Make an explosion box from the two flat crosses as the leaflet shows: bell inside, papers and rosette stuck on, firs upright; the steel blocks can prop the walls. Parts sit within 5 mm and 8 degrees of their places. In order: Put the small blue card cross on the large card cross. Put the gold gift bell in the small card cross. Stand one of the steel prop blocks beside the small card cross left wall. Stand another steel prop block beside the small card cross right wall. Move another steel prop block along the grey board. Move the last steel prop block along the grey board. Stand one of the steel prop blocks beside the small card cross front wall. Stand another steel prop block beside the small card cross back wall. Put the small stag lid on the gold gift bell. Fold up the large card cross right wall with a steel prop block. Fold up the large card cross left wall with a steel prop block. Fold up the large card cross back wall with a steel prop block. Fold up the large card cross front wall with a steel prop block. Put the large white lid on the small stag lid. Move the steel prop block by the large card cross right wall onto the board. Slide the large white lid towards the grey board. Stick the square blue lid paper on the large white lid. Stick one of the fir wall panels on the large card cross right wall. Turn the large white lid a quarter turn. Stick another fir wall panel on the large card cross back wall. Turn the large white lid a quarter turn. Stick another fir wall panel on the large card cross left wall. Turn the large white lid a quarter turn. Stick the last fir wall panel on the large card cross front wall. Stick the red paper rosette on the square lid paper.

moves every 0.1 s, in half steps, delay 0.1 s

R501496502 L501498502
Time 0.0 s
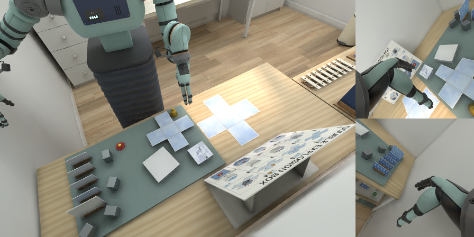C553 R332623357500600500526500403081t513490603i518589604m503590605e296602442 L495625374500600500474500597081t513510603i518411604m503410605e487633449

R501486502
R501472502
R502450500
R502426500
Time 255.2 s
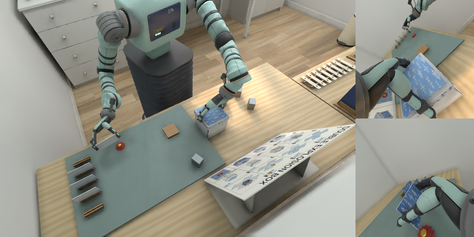C553 R417661345557525422419497441081t512490603i518589604m503587605e385661461 L524661374499600500588501548081t513525595i518399597m503400599e546625455

R606506522505448503500e441468452
R606506522505446505500e445468436 Li500502501m501502502
R608504523503446505500e453466419
R608504521503446505500
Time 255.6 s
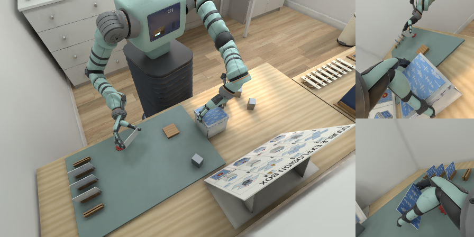C553 R442662350581529449448496415081t512490603i518589604m503587605e374655452 L524661374500600500588500548081t513522596i518398597m503400599e546625455

R608506521503446505500
R608506521503446507500
R608504521503446507500t501504501i499495502m500498501
R609504519503448507500
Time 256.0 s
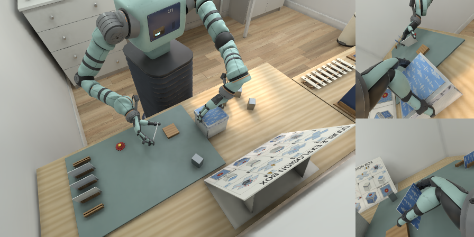C553 R466664356593533484485497401081t513490603i518589604m503587605e369649432 L524661374500600500588500548081t513522596i518398597m504400600e546625455

R610504519501448506500
R609504519500448508500 Lt499501500i500503501m500503500
R605504518500450508500
R595502516499454506500i500498501
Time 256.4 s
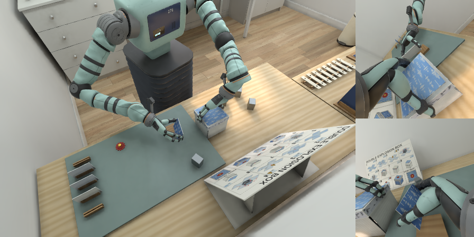C553 R491666361591537520523497403081t513490603i517587605m503587606e377641405 L524661374500600500588500548081t513522596i518399597m504400600e546625455

R571500510499464506500
R544498506499476506500
R520496503
R504494501
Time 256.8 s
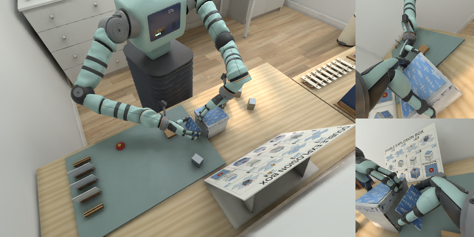C553 R505668364582540540545498411081t513490603i517587605m503587606e390631387 L524661374500600500588500548081t513523596i518399597m504401599e546625455

hold
Rt499505502
hold
hold
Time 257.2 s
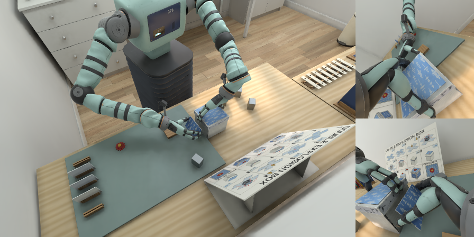C553 R505667364582541540545498411081t513489603i517587605m503587606e391630386 L524661374500600500588500548081t513523596i518399597m504401599e546625455

hold
hold
R509506506501502494500
R517516508503504488500
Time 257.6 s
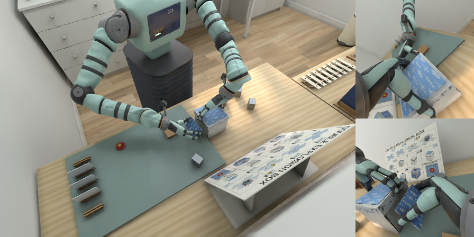C553 R505667364582540540545498411081t512489603i517587605m503587606e391630386 L524661374500600500588500548081t513523596i518399597m504401599e546625455

R519518508501506488500
R516516510500506490500
R510512509501504494500
R507508506t500504501i500499500m500499500
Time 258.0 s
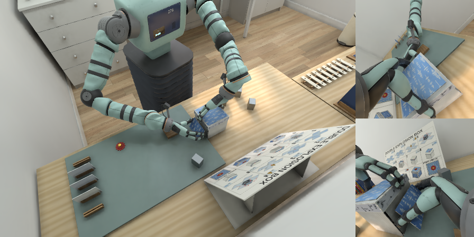C553 R509672366587533538541495409081t512489603i517587605m503587606e394641392 L524661374500600500588500548081t513523596i518399597m504401599e546625455

R505504503t500501500m500499500
Rt500499500i500501500m500501500
Ri500502499m500502500
Rt500499500i500504499m500503500
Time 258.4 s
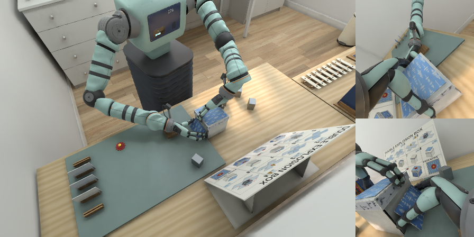C553 R510673366587532537541495409081t512487602i517587605m503587606e395643393 L524661374500600500588500548081t513523596i518399597m504401599e546625455

Rt500498499i500504498m500503499
Rt500495497i500510495m500506497
Rt500495497i500508496m500506497
Rt500498498
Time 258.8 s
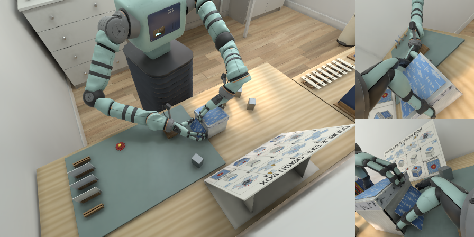C553 R510673366587532537541495409081t513484601i517591604m503592604e395643393 L524661374500600500588500548081t513523596i518399597m504401599e546625455

R492496498i500503498
R481494492m500501499
R474498498i501503498
R471504512498500501500i501503498
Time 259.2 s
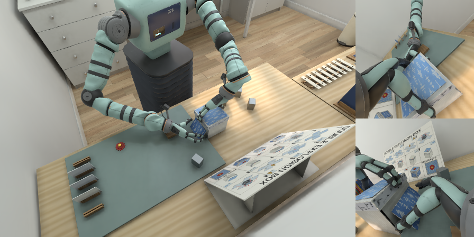C553 R507673364587532537541496409081t513484600i517592603m503595602e393642393 L524661374500600500588500548081t513523596i518399597m504401599e546625455

R475512529497500503500
R477518544497500503500i500503498
R483518547497500503500i500503498
R486516542497500505500i500503498
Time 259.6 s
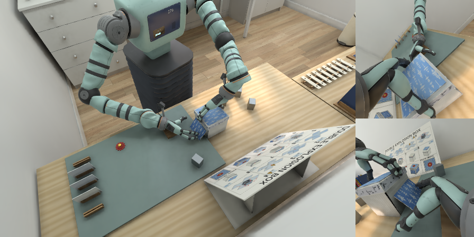C553 R502676371586535537541495409081t513483599i518592603m503595602e388644398 L524661374500600500588500548081t513523596i518399597m504401599e546625455

R495510532i500503498
R505502522i500503498
R513496515i500504498
R516494512
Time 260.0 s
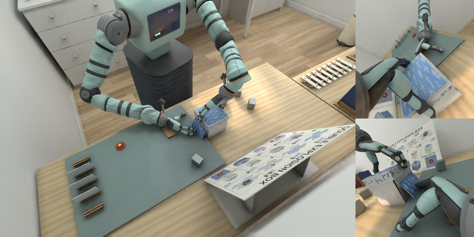C553 R502678377586537536541495409081t513483599i518592603m503596602e386647403 L524661374500600500588500548081t513523596i518399597m504401599e546625455

R514494511
R512494511i500503498
R512494509i500503498e510500492
R511494507i500503498
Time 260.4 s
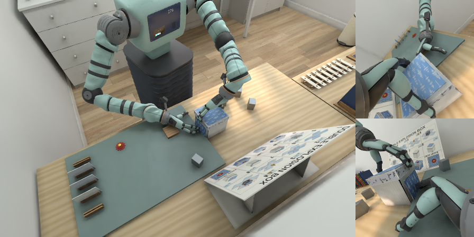C553 R505678379585537536541495409081t513483599i517592603m503596602e388648403 L524661374500600500588500548081t513523596i518399597m504401599e546625455

R507494506i500503498
Ri501504497
Ri501505496
R501498502i501506495
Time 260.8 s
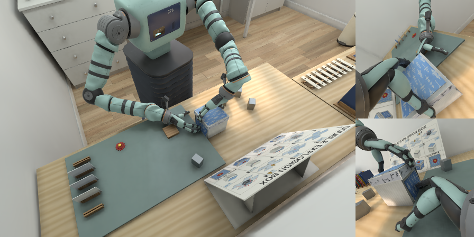C553 R506677380586537536541495409081t513483599i517592603m503596602e389648402 L524661374500600500588500548081t513523596i518399597m504401599e546625455

Ri501503496
Ri500501499
Ri500499501 Lt498499500m499502501
R490492498i500499502 Lt499500500i500501500m500501500
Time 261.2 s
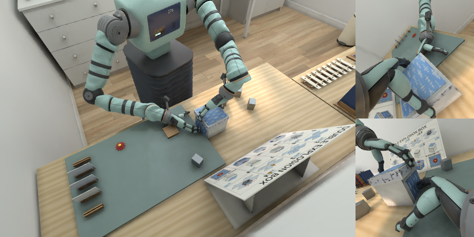C553 R506678380585537536541495409081t513483599i518597599m503596602e389649402 L524661374500600500588500548081t513523596i518399597m504401599e546625455

R476486488 L501498504t500501500i500499500m501500500
R460474478i500499501 Lt500501499i500499499m500499499
R447456471 Lt500502499i500498499m500498499
R437454471500506500500 L500488502t500503498i500498498m500498498
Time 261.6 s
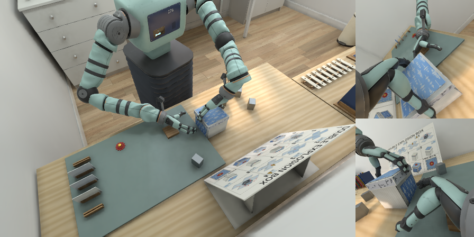C553 R499674376585537536541495409081t513483599i518595601m503596602e385644401 L524661374500600500588500548081t513524595i518398596m504399599e547625455

R431462472500518498500 L500472502t500504497i500497497m500497497
R418472473501532494500 L499466504500492500500t500504496i500496497m500494495
R404482472501546494500 L499470506500478500500t500502498
R394488469501554494500 L499480504500464500500
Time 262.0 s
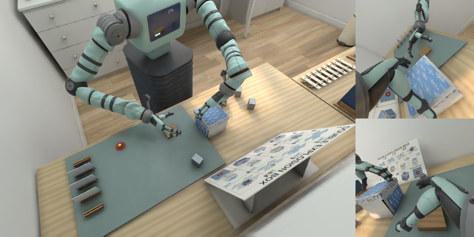C553 R483666369591535521524495403081t512483599i518595601m503596602e372639408 L524656374500600500585500552081t513529592i518394593m504395595e548624455

R391490466502556492500e476542632 L501488502498450500500e527516525
R389492466500558492500e495542628 L501494502498442500500e535510527
R391492466499558494500 L502496500500440500500e536498521
R391492466497558493500 L500498500500440502500
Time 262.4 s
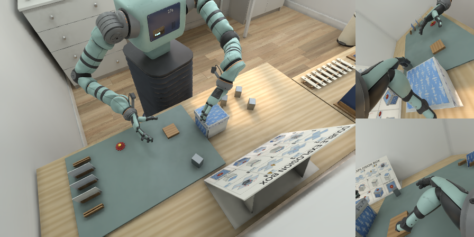C553 R458664360593531483483496402081t512483599i518595601m503596602e366646435 L524654374501600500559500581081t513529592i518393592m504393593e554627460

R393490465497558493500 L500498502500440502500
R393490467497560493500 L500496502500440500500
R393490467497560495500 L500496502500440500500
R397492466497560495500e582546546 L500496502500440500500e496490493
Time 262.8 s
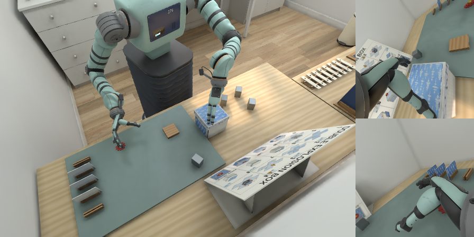C553 R434662351579527445444496417081t512483599i518595601m503596602e374655456 L524654374500600500517500599081t513529592i518393592m504393593e557628462

R403492467495558495500e590546527 L500498500500440500500e495482487
R415494470495554495500e598546512 L500498500500442500500
R430498476495550497500e597542498 L500496500500444500500
R429502471497536497500e552524479 L500496502498452500500
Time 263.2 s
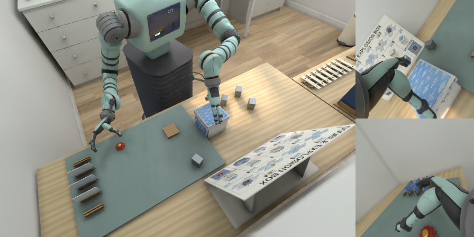C553 R413661343552522418416497446081t512483599i518595601m503596602e390664462 L524654373500600500472500596081t513529592i518393592m504393593e555626460

R411504457e484500461 L500496502498466500500
R403508449500506500500e449486453 L500496502500482498500
R409510450e447482453
R429508459e462484460 L499496504500500500500
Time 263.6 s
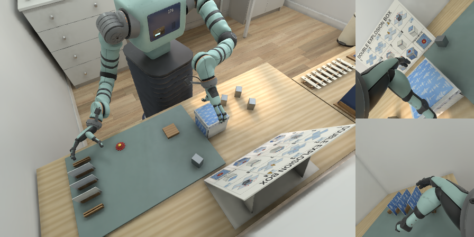C553 R394662333543521412410497456081t512483599i518595601m503596602e390664456 L524654373500600500452500588081t513529592i518393592m504393593e550626457

R455504473e478488472
R476502488e490494483
hold
R498498501
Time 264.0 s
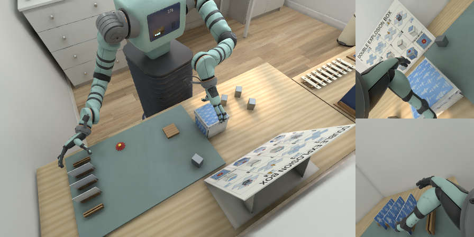C553 R385664327542521412410497456081t512483599i518595601m503596602e383661450 L524654373500600500452500588081t513529592i518393592m504393593e550626457

hold
hold
R502498500 L500500502
R505504495 L499512504
R509514488502500500500 L499524504
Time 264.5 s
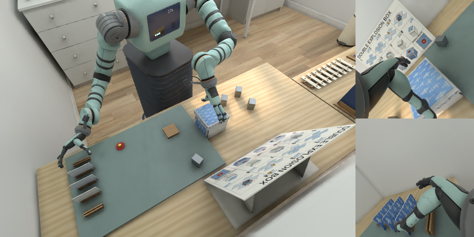C553 R385664327542521412410497456081t512483599i518595601m503596602e383662449 L524654373500600500452500588081t513529592i518393592m504393593e550626457

R513522480 L499526504
R516522477501500502500 L499524504
R513518480 L499514504
R510512484502500500500
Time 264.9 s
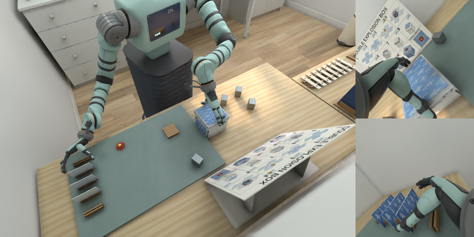C553 R387669323542522412410496456081t512483599i518595601m503596602e387664445 L524660373500600500452500588081t513529592i518393592m504393593e549629459

R509508488
R509506490 Lt499500500
hold
hold
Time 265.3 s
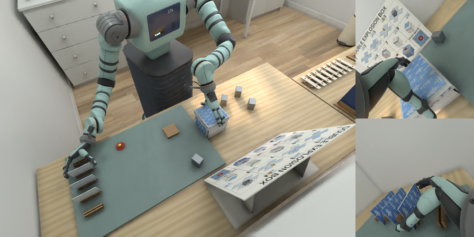C553 R389672319542523412410497456081t512483599i518595601m503596602e390665441 L524661373500600500452500588081t513529592i518393592m504393593e549629459

Rt500502502i500497502m500498502 Lt500497502i500503502m500502502
Rt500507504i500492504m500492503 Lt500492505i500509506m500508506
R500496502t500511505i500488504m500488503 Lt500488508i500512508m500511508
Rt500511504i500494503m500494502 Lt500494505i500502502m500502501
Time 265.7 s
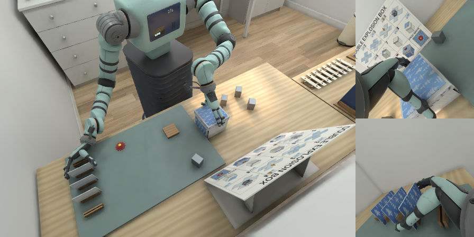C553 R389672319542523412410497456081t512484601i518593603m503593603e390665441 L524661373500600500452500588081t513527593i518396594m504395595e549629459

Rt500501500i500502499m500497500 Lt500500499i500499499m500496497
Rt501502500i500495501m500499500
Rt501504501i500491502m500496500 Lt500500499i499504501m500501500
Rm500497501 Lt500496502
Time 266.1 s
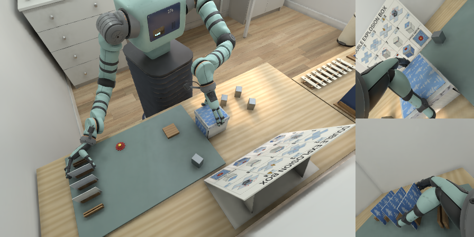C553 R389672319542523412410497456081t512489603i518589604m503587605e390665441 L524661373500600500452500588081t513526594i518397595m504396596e549629459

Rt500505502i500495502 Li500503502
Rm500499500 Lt500496503
hold
hold
